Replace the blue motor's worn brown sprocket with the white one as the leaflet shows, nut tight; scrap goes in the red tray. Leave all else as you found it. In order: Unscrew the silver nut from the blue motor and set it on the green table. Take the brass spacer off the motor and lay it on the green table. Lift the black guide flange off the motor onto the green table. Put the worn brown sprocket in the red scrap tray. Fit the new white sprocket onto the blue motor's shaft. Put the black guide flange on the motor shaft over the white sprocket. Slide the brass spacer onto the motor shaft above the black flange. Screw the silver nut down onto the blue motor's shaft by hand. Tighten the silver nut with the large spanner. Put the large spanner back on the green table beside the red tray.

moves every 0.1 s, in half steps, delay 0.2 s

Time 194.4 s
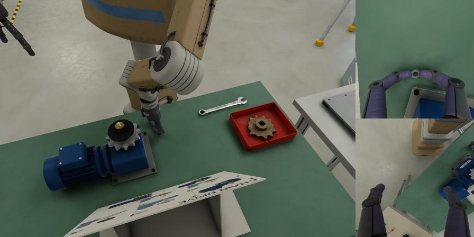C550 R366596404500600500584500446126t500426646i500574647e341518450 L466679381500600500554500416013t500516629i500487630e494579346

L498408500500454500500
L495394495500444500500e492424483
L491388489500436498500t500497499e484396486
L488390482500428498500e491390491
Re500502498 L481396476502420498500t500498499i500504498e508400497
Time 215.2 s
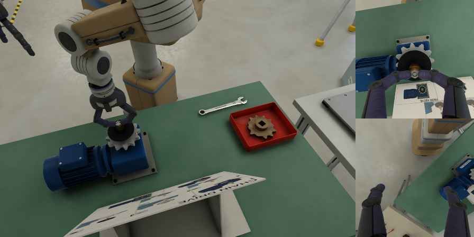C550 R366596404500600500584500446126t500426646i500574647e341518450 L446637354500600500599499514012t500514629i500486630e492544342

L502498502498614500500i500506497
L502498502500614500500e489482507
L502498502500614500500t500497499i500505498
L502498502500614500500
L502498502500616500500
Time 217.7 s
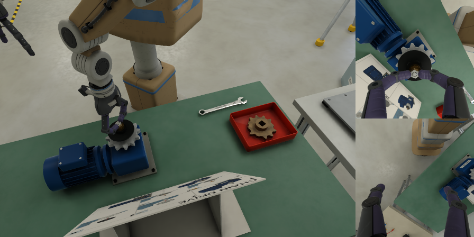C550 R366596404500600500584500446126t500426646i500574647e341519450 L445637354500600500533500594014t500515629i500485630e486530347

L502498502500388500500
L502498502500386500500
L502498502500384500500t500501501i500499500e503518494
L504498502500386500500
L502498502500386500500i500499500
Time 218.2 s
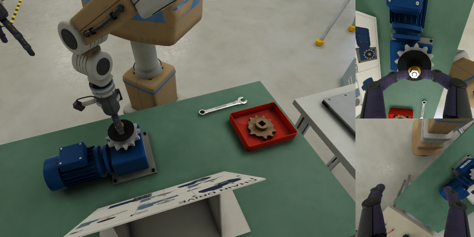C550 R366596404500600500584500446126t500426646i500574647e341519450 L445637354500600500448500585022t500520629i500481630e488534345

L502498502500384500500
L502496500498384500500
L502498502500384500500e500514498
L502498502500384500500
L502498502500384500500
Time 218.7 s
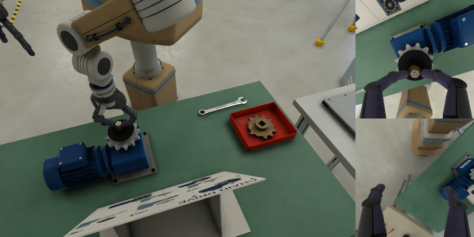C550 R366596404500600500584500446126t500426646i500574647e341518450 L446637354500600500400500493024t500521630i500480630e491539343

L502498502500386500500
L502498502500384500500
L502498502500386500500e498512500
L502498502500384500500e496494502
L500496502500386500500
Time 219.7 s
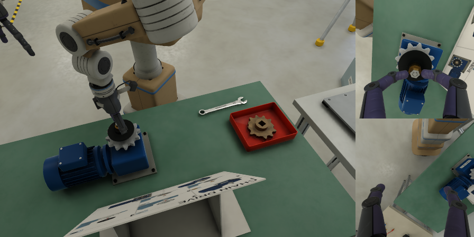C550 R366595404500600500584500446126t500426646i500574647e341518450 L445637354500600500573500431024t500521630i500480630e492544342

L502496502500386500500
L502498502500410500500t500495500
L502498502500454500500t500499499i500503499e498502500
L502498502500510502500t500494496i500511494
L502498502500570502500t500489492i500518488e496484504
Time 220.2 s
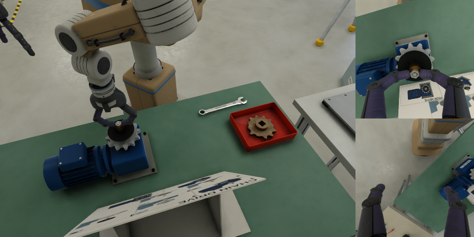C550 R366596404500600500584500446126t500426646i500574647e341519450 L446638354500600500599500515016t500516630i500484631e492545342

L502496502500606500500t500488493i500518488
L502496502500614500500t500489494i500517490
L502496502500616500500t500490496i500515492
L502496502500616500500t500492496i500513493e489480507
L502496502500614500500t500493496i500512494
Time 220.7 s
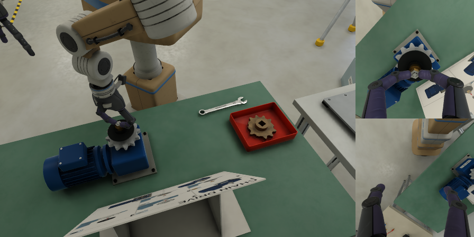C550 R366596404500600500584500446126t500426646i500574647e341518450 L446638354500600500589500455012t500515629i500486629e491541343

L502496502500616500500t500495497i500510495
L502496502500616500500t500496498i500508496e491482507
L502498502500616500500t500497498i500507497
L502498502498614500500t500497499i500506498
L502496502498614500500i500505498
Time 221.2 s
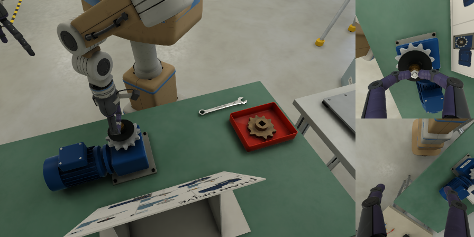C550 R366596404500600500584500446126t500426646i500574647e341518450 L446638354500600501500501400012t500515629i500486630e489536344

L502496502500616500500t500497499
L502498502500616500500i500504498e498502500
L502498502500616500500t500498499
L502498502500614500500e498504500
L502498502500614500500
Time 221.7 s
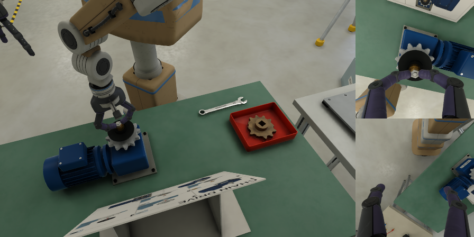C550 R366595404500600500584500446126t500426646i500574647e341518450 L446638354500600500406500465013t500515630i500486630e487533346

L502498502500618500500e498502500
L502498502500614500500e500506498
L502498502500614500500
L502498502500614500500e498506500
L502498502500614500500
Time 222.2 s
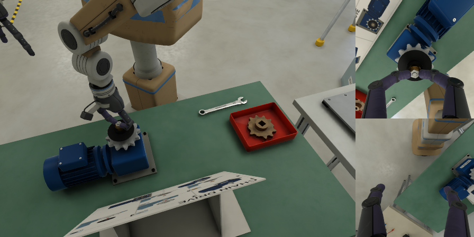C550 R366596404500600500584500446126t500426646i500574647e341518450 L446638354500600500426500567013t500515630i500486630e487533346

L502498502500614500500
L502498502500616500500
L502498502500588500500
L502498502500540500500
hold
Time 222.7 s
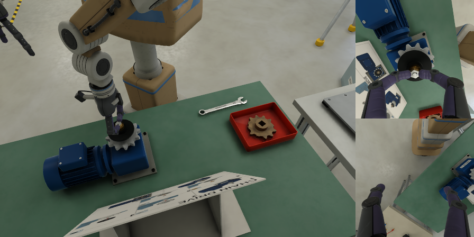C550 R366595404500600500584500446126t500426646i500574647e341518450 L445638354500600500523500597013t500515630i500486630e486531347

L502496502500502500500
hold
hold
L502498502500502500500t500499499i500502499
L502498502500496500500t500500499i500501500
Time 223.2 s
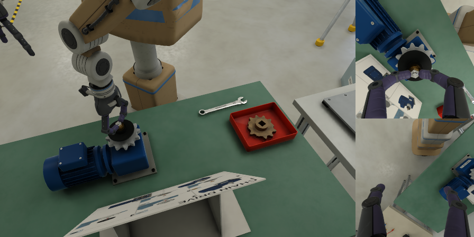C550 R366596404500600500584500446126t500426646i500574647e341518450 L445638354500600500534500594013t500515630i500486630e486531347

L502498502500454500500t500502500i500498500
L502498502500410502500t500504500i500496500
L502498502500388502500t500504501i500496500
L504496502500386500500t500503500
L504496502500384500500i500498500e502512496
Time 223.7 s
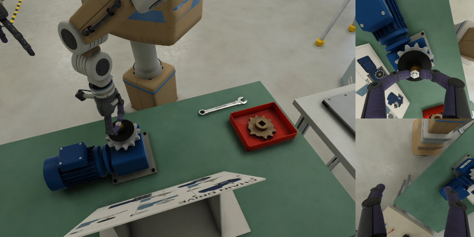C550 R366596404500600500584500446126t500426646i500574647e341518450 L445638354500600500500500600017t500517630i500484631e487533346

L502498502500386500500
L500498502500386500500
L502498502500384500500
L502498502500382500500
L502498502500386498500
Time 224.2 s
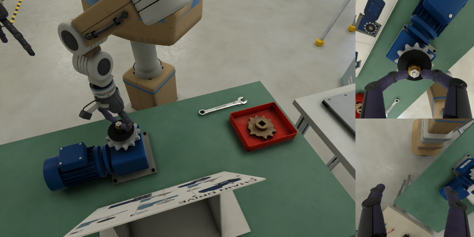C550 R366596404500600500584500446126t500426646i500574647e341518450 L446638354500600500412500547023t500520630i500480631e490537344

L502496502500386498500
L502496502498384500500
L502498502498384500500e500514498
L500498502500384500500
L500498502500388500500e498506500
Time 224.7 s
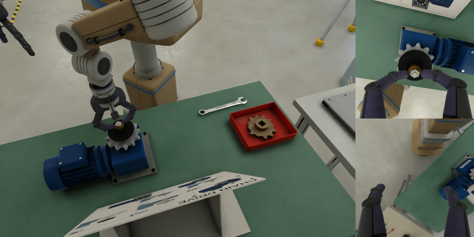C550 R366596404500600500584500446126t500426646i500574647e341518450 L446638354500600500419500442023t500520630i500480631e492543342

L502498502500384500500e496500502
L502496502500384500500
L502496502500386500500e496500502
L502498502500384500500e494494503
L502498502500386500500
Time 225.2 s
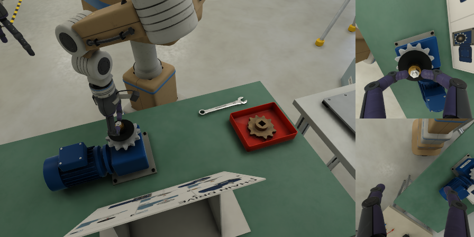C550 R366595404500600500584500446126t500426646i500574647e341518450 L446638354500600500515500401023t500520630i500480631e492544342

L502498502500384500500e496500502
L502496502500384500500t500494501i500505500
L502496502500386500500e502506498
L502498502500392500500t500495500i500505500e500496500
L500496502498430500500t500501499i500501499
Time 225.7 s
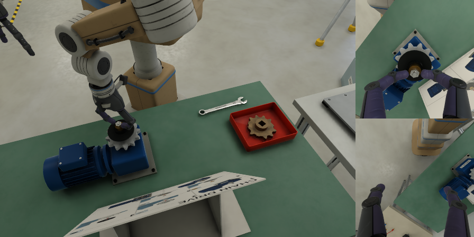C550 R366595404500600500584500446126t500426646i500574647e341518450 L446637354500600500595500468022t500519630i500481631e492544342

L500498502500480500500t500495495i500511493
L502498504500542500500t500487491i500521486
L502498502500590500500t500482488i500527480e494486503
L502496502500612500500t500483489i500526481
L502496502500616500500t500482489i500527482
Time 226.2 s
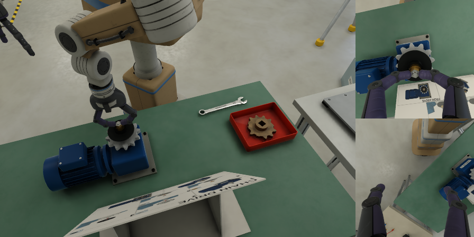C550 R366596404500600500584500446126t500426646i500574647e341518450 L445638354500600500600500507012t500515629i500486629e491543342

L502498502500616500500i500527481e493480505
L502498502500616500500t500482488
L502498502500614500500i500527480
L502498502500614500500e489486507
L502500502500614500500
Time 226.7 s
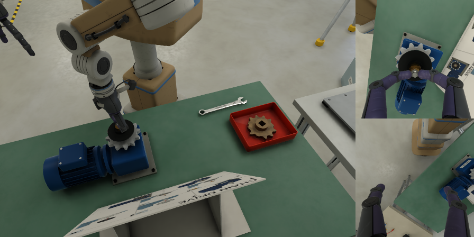C550 R366596404500600500584500446126t500426646i500574647e341519450 L445637354500600500552500415011t500514629i500486630e490538344

L502500502500618500500e487484509
L502498502500616500500
L502498502500614500500e496498502
L502500502500614500500
L502500502500614500500e498504500
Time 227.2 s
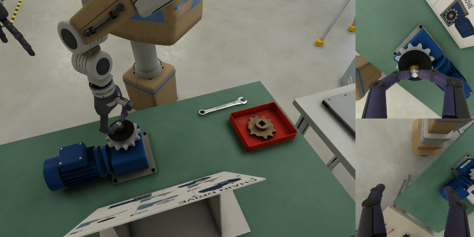C550 R366596404500600500584500446126t500426646i500574647e341518450 L446637354500600500447500415011t500514629i500486630e488533346

L502498502500616500500
L502498502500616500500e498504500
L502500502500618502500
L502500502500614502500e500500500
L502498502500614500500e500506498
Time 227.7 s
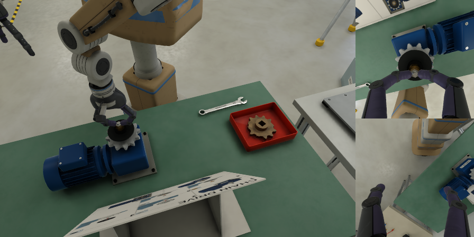C550 R366595404500600500584500446126t500426646i500574647e341518450 L446638354501600500400501508011t500514629i500486630e487533346

L502498502500616500500
L502500502500614500500e500506498
L502500504500614500500
L502500502500616500500
L502500502500606500500
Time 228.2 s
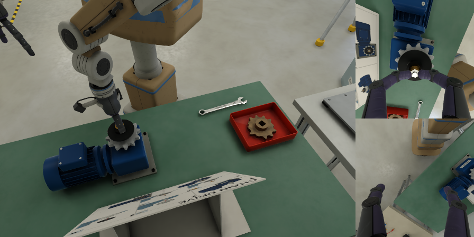C550 R366596404500600500584500446126t500426646i500574647e341518450 L446638354500600500461500592011t500514629i500486630e488533345

L502498504500568500500
L502498504500522500500
L502500502500504500500
hold
hold
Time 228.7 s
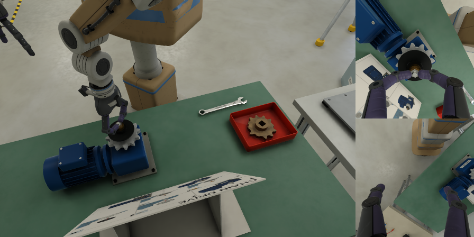C550 R366596404500600500584500446126t500426646i500574647e341518450 L446638354500600500533500594011t500514630i500486630e486531347

L502498502500498500500t500486491i500522486
Lt500495497i500509496
Lt500501500i500499500
L502494504t500503500i500497500
L502480504500498500500t500506500i500495500
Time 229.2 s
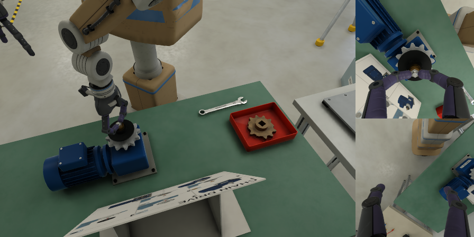C550 R366596404500600500584500446126t500426646i500574647e341518450 L446638354500600500532500595011t500514630i500486630e486531347

L502464502500492500500t500502500i500498500
L502458502500476500500t500506500i500494500
L502462502500464500500
L502480502500466500500
L502496500500474500500
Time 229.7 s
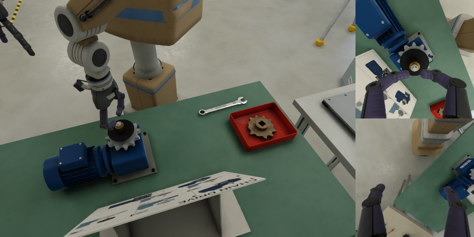C550 R366595404500600500584500446126t500426646i500574647e341518450 L446631354500600500521500598022t500520630i500481630e488527347

L502500500500486500500
hold
hold
B500499501
B500494511
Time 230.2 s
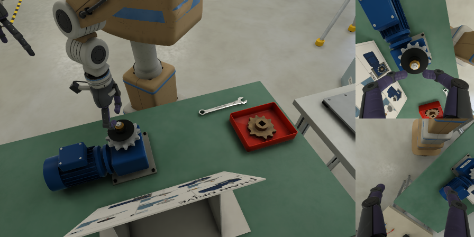C550 R366596404500600500584500446126t500426646i500574647e341518450 L446629354500600500505500600028t500523630i500478630e490527347

B499486527
B499477544
B499471554
B499469558
B499472553
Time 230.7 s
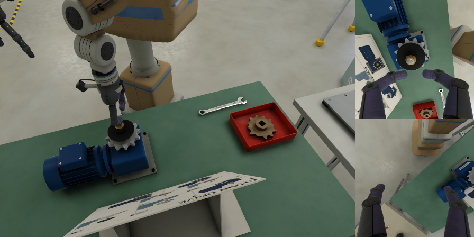C550 R366595399500600500589500454126t500426646i500574647e337518445 L450630357500600500495500600028t500523630i500478630e493527353

B499478540
B499487524
hold
hold
hold
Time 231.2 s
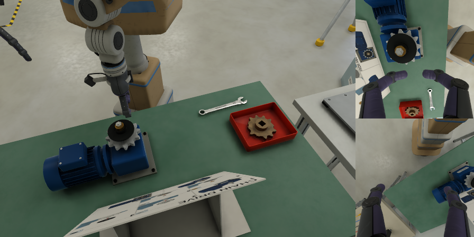C550 R365596393500600500595500468126t500426646i500574647e330518432 L454629364500600500480500598028t500523630i500478630e499527368

hold
hold
L505496505500458500500
L513498506500414500500
L525504509500396500500
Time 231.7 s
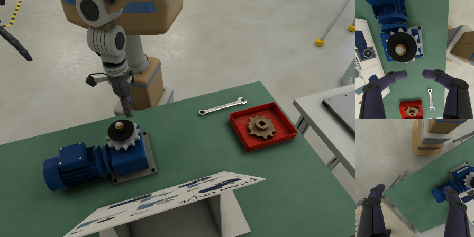C550 R365596393500600500595500468126t500426646i500574647e330518432 L454629364500600500477500597028t500523630i500478630e499527368

L535508512500394500500
L548514516500394500500
L560520519500394500500e551520498
L572526523500394500500
L578528525500396500500
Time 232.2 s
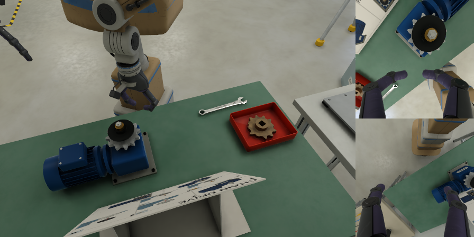C550 R365596393500600500595500468126t500426646i500574647e330518432 L464632366500600500406500533028t500523630i500478630e508532366

L572528525500398498500
L562526521500396498500
L554522520500396500500e555540513
L552520522500394500500
L552520522500394500500
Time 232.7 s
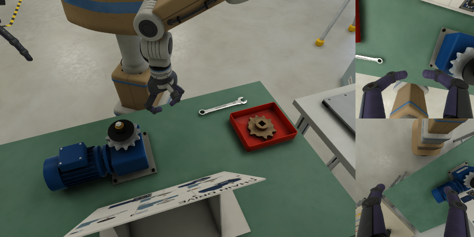C550 R365596393500600500595500468126t500426646i500574647e330519432 L484641372500600500428500431028t500523630i500478630e529542368

L552520524500392500500
L549520526500392498500
L547520528500392498500
L547520528500390500500
L547520530500392500500
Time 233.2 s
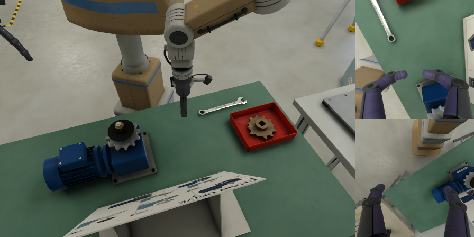C550 R365595393500600500595500468126t500426646i500574647e330519432 L497647378500600500511500401028t500523630i500478630e541548373

L547520532500392500500
L544520533500394500500
L544520533500394500500e545526548
L544520535500392500500e544522552
L544520537500396500500e537510549
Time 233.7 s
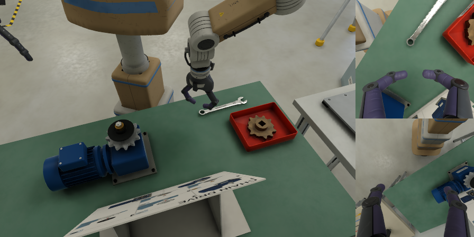C550 R366595393500600500595500468126t500426646i500574647e330519432 L510653385500600500591500459028t500523630i500478630e555555383

L545524542500400500500e538506553
L553528549500398500500e544508570
L560530555500396500500
L556528553500396500500
L547526544500394500500
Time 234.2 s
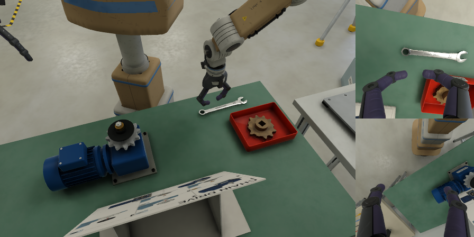C550 R365595393500600500595500468126t500426646i500574647e330519432 L524661397500600500584500555028t500523630i500478630e567559400

L538522535500392500500
L527516525498396500500
L518510518498402500500
L511506511498412500500
L503502506500446500500
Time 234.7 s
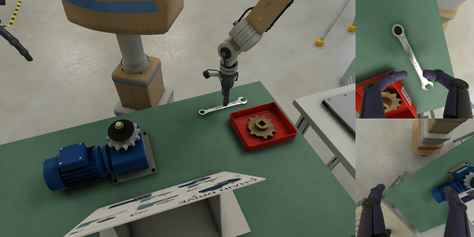C550 R365596393500600500595500468126t500426646i500574647e330519432 L536668406500600500498500600028t500523630i500478630e574557413

hold
hold
hold
hold
hold
L496498504
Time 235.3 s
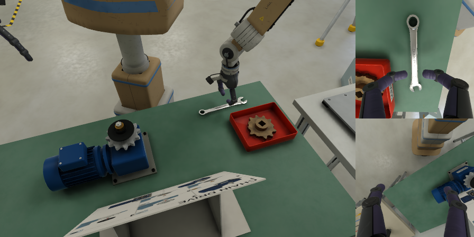C550 R365595393500600500595500468126t500426646i500574647e330519432 L537668407500600500466500594028t500523630i500478630e574556414

hold
hold
hold
L500510502
L500526502498500502500
L498538502
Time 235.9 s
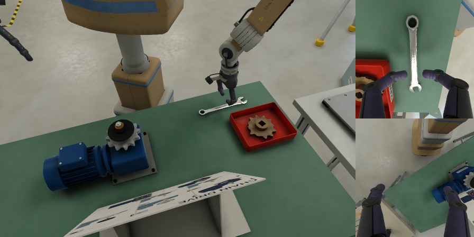C550 R365595393500600500595500468126t500426646i500574647e330519432 L536669407500600500466500594028t500523630i500478630e574556414

L498542502
L500534502
L500520502e491518489
L498510504e496512498
L498506504t500494500i500505500
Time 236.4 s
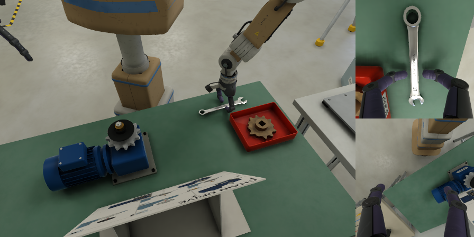C550 R365596393500600500595500468126t500426646i500574647e330519432 L536679406500600500466500594028t500523630i500478630e570562406

L500502502
hold
Lt500497500i500504500
L498498502i500505500
Lt500498500i500500501
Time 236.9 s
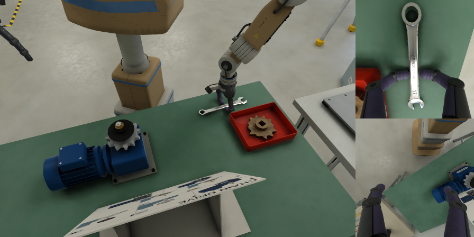C550 R365595393500600500595500468126t500426646i500574647e330519432 L536681407499600500466500594018t500517630i500483630e570564406

Lt500497500
Lt500501500i500502499
Lt500499499i500506498
hold
Lt500498499
Lt500497499
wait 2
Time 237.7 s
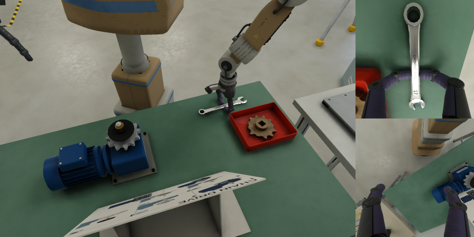C550 R365595393500600500595500468126t500426646i500574647e330519432 L536681407499600500466500594013t500516629i500486630e570564406

Lt500495498i500508497
Lt500492496i500513493
L500494502
L500488502t500492496i500514493
L500484502t500494497i500510495
L498478504500504500500t500496498i500506497
L498468502500524500500t500497499i500504499
L494454497500550500500
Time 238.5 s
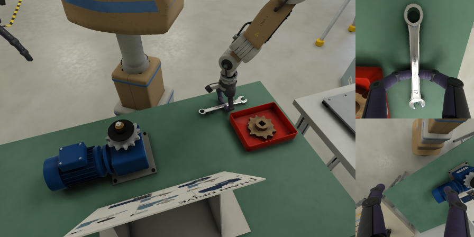C550 R366595393500600500595500468126t500426646i500574647e330519432 L536678406499600500467500594011t500515630i500487630e571562408

L485438488500578500500
L474428481500598498500t500496498i500506497
L462426467500606498500
L451428456500608498500
L438432442500606500500
